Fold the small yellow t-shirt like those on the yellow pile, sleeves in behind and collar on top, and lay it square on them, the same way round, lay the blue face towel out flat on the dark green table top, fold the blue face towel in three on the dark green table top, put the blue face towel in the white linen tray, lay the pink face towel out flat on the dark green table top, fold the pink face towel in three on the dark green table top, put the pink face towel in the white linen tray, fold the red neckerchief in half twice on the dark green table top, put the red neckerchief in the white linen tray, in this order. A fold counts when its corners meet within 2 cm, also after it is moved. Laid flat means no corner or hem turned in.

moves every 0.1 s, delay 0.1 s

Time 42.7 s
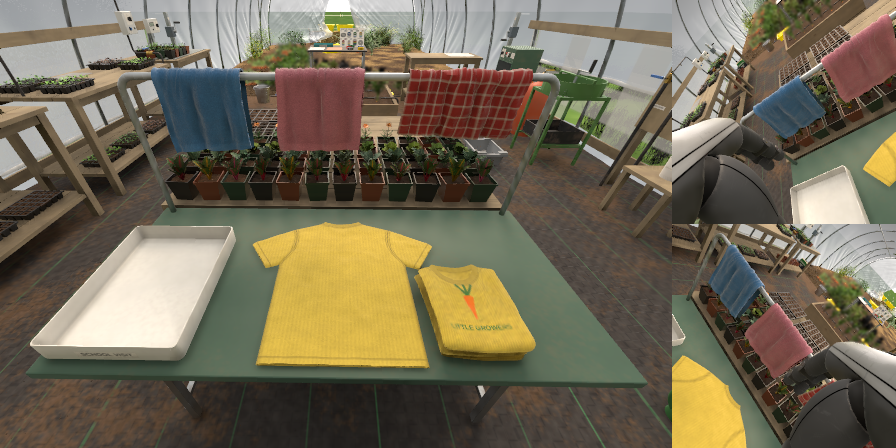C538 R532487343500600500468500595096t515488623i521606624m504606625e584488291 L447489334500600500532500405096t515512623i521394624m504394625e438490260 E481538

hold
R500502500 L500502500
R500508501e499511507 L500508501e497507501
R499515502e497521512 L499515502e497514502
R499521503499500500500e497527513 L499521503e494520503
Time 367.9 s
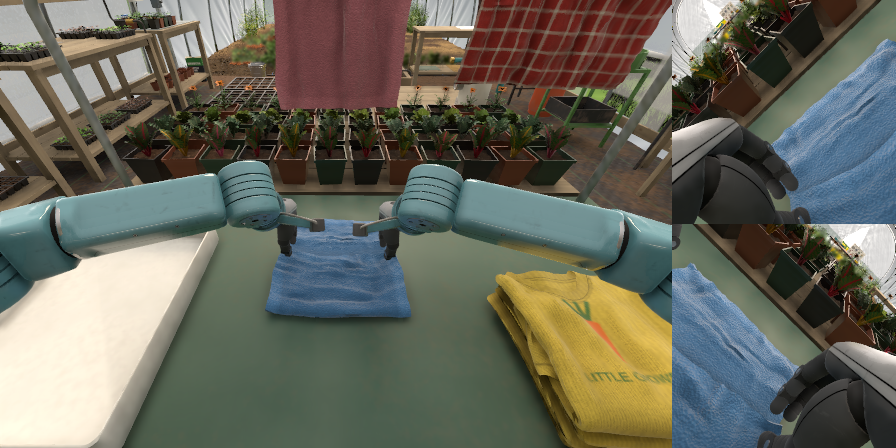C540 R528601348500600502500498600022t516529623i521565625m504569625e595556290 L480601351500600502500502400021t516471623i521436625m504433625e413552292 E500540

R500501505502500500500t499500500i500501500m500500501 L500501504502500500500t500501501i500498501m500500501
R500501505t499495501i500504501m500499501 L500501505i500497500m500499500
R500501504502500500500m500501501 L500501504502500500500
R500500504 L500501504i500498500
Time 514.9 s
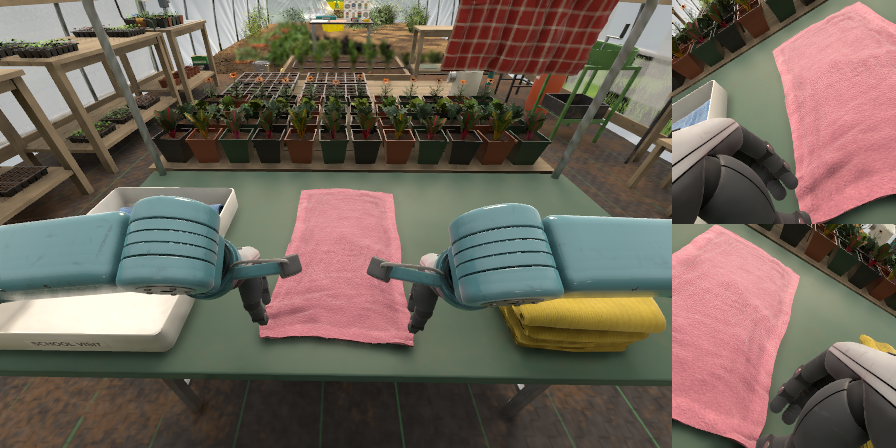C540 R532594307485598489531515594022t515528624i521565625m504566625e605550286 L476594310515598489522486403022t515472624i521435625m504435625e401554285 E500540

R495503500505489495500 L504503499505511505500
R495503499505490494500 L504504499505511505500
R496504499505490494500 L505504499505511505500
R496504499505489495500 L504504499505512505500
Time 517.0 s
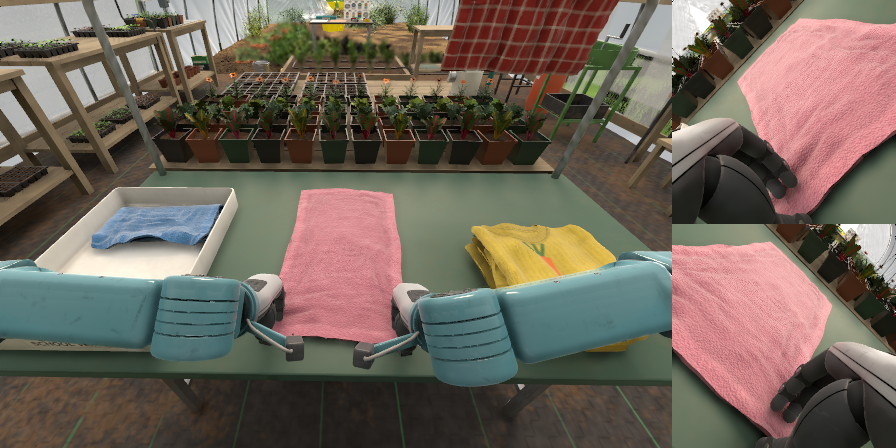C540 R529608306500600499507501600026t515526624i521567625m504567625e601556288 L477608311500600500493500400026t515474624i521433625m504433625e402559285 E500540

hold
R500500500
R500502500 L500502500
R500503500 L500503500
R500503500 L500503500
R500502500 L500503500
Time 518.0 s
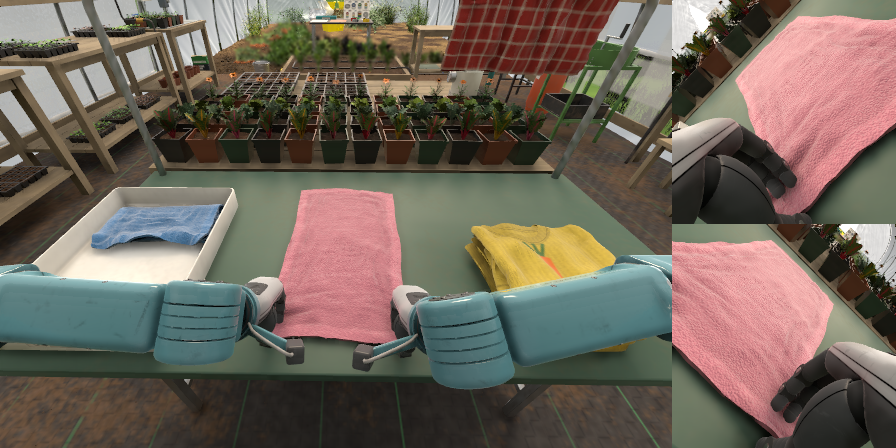C540 R529609306500600499507501600026t515526624i521567625m504567625e601557288 L477610311500600500493500400026t515474624i521433625m504433625e402560284 E500540

L500502500
R500501500 L500502500
hold
L500502500499500500500
hold
R500501500
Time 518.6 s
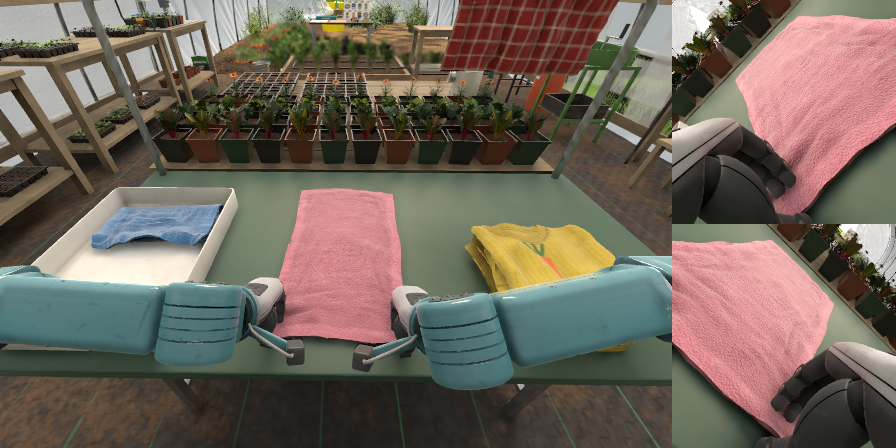C540 R529610306500600500507500600026t515526624i521567625m504567625e600557288 L478610311500600500493500400026t515474624i521433625m504433625e402560284 E500540

Li501499501
Lm499499501
Rt500505500i500495500m500495500 Lt500496500i500504500m500504500
R500501502 L500502501i500506500
R500501503t500505500i500495500m500495500 L501502503m500505500
R501501503t500504500i500495500m500495500 L501502503t500497501i500506500m500504501
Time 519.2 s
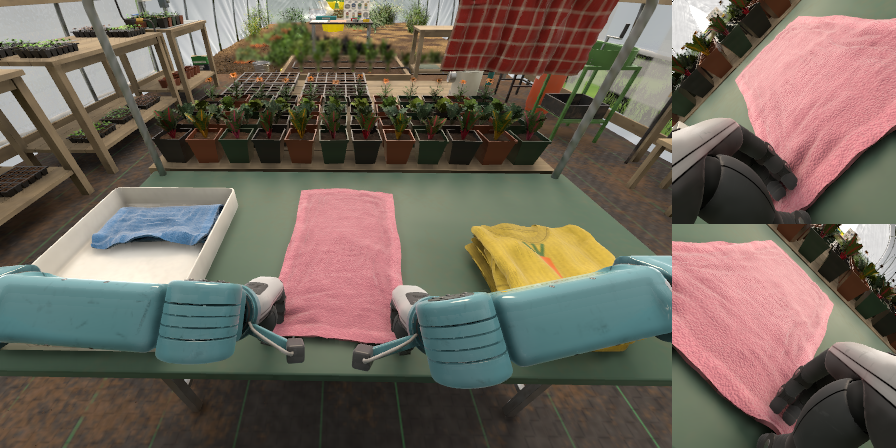C540 R529610307500600500507500600018t515530624i521563625m504563625e600557288 L478610311500600500493500400020t515471624i521437626m504436625e402560284 E500540

R501501503t500504500i500495500m500495500 L500502503i500506500m500504501
R500501504t500505500i500495500m500495500 L500502503t500496500i500506500m500505500
R500502504t500506500i500494500m500495500 L500502503t500493500i500506500m500506500
R501501504t500505500i500494500m500495500 L500502503t500493500i500507500m500505500
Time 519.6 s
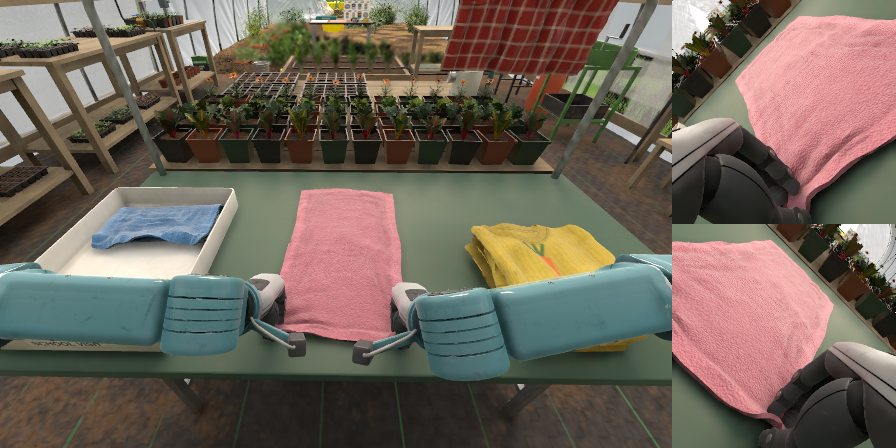C540 R529610308500600500507500600008t515534625i521558626m504558625e601557288 L478610313500600500493500400012t516469625i521443626m504442625e402560285 E500540

R501501503t500505500i500494500m500495500 L500502502t499493500i500507500m500505500
Rt500506499i500494499m500495500 L500502501t499492499i500507498m500506499
Rt500507499i500493499m500495500 Lt499491499i500506498m500506500
Rt500503499m500494500 Lt500491499m500506500
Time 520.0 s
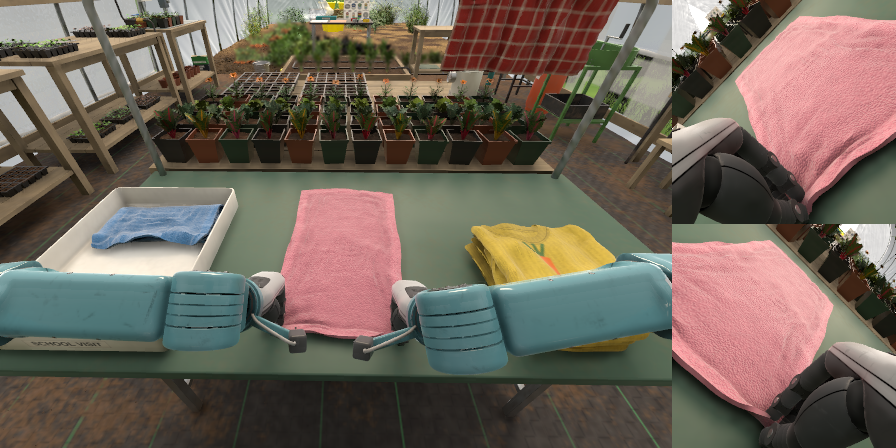C540 R529610309500600500507500600001t516536625i521552626m504553626e601557287 L478610313500600500493500400000t515463625i521451625m504447626e402560285 E500540

Rt500505499i500497499m500498499 Lt500491499m500504500
Rt501518494i498490496m501495497 Lt500491499m500501499
Rt502530488i498483492m501492495 Lt501484494i499507497m501507496
Rt504537482i497478489m501489494 L499502500t502471488i497516493m501513494
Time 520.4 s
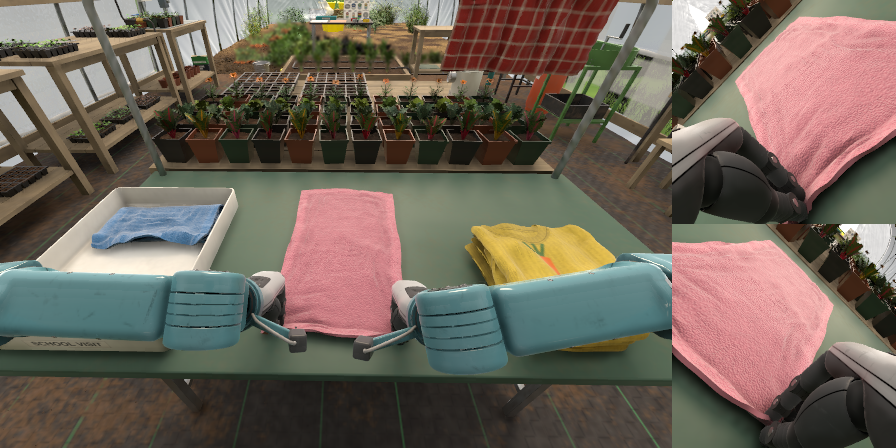C540 R529610309500600499506501600000t515538625i521551626m504550625e601557287 L478610313500600500493500400000t515461626i522451625m504448626e402560285 E500540

Lt504462481i496522488m501516492
Ri499477489 Lt504465483m502512494
R500501500
hold
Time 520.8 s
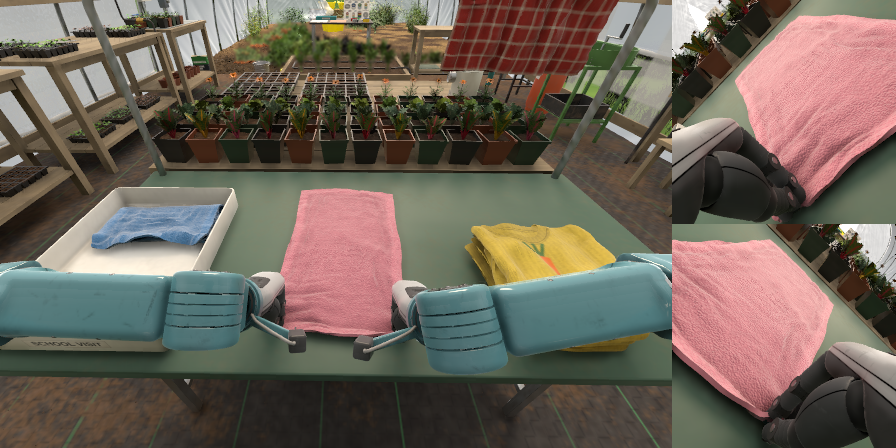C540 R529610309500600499507501600000t515540625i521550626m504549625e601557287 L478610313500600499493499400000t514452624i522452625m504456624e402560285 E500540

Li496521489
R500500500 L500499500
R500498500500500501500 L500497500
R500496500 L500495499
R500495500 L500495499
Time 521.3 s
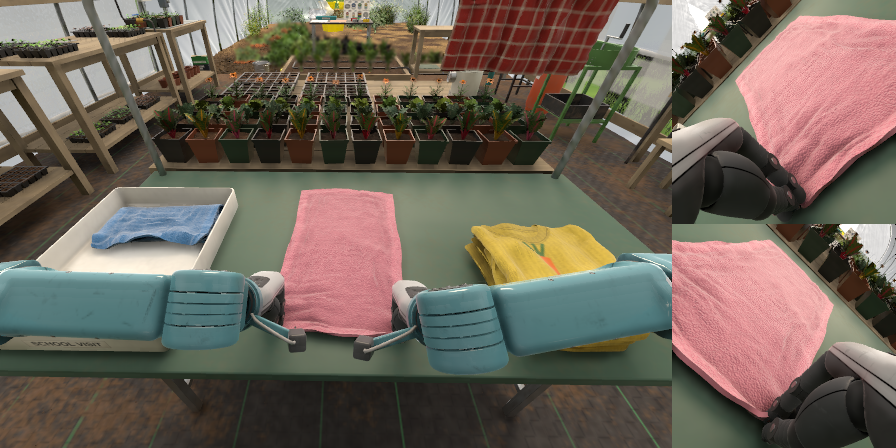C540 R529609309500600499507501600000t515540625i521550626m503549625e601557287 L478609313500600499493499400000t513452624i522451625m503456624e402560285 E500540

R500495500 L500495499501500500500
R500495500 L501494499
R500496500 L501495500
hold
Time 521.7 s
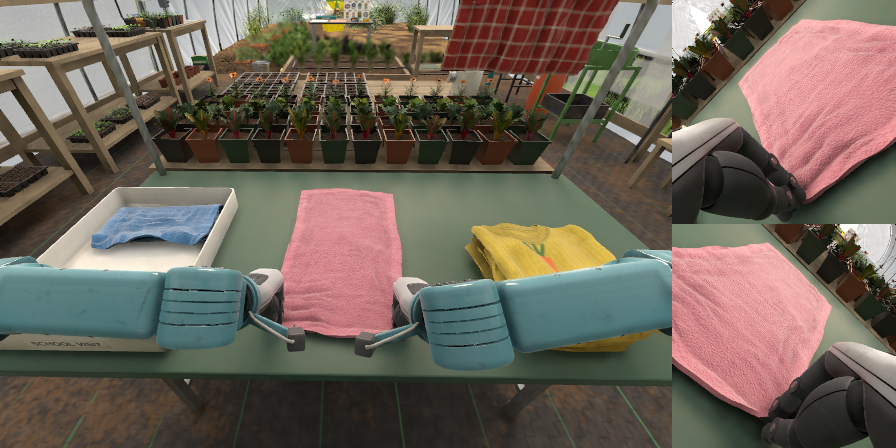C540 R529607309499600499507501600000t515540625i521550626m503549625e602556287 L478607313500600500493500400000t513451624i522451625m503456624e402559285 E500540

hold
L500500500
hold
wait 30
R500494502 L500495502499500500500
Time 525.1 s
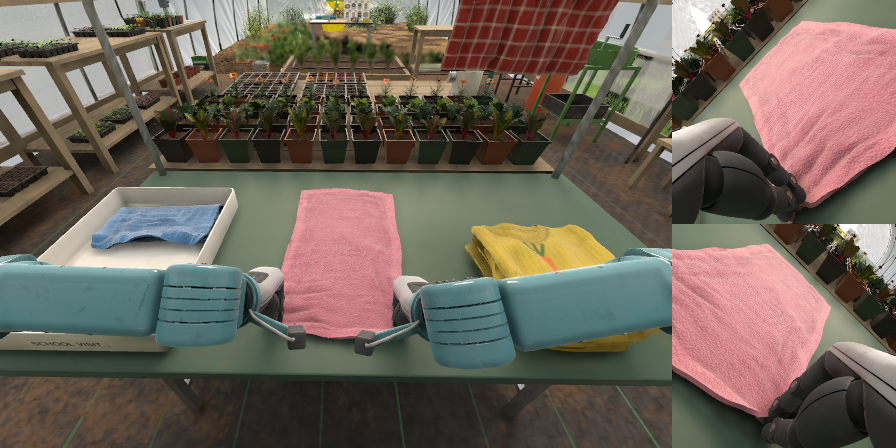C540 R529607309499600499507501600000t515540625i521550626m503549625e601555287 L478606313500600500493500400000t513451624i522451625m503456624e402558285 E500540

R500488505499500500500 L500489504498500500500
R501482508497500500500 L501484508497500500500
R501480512496501500500 L501481511496500500500
R501479516496501499500 L501481515495500500500
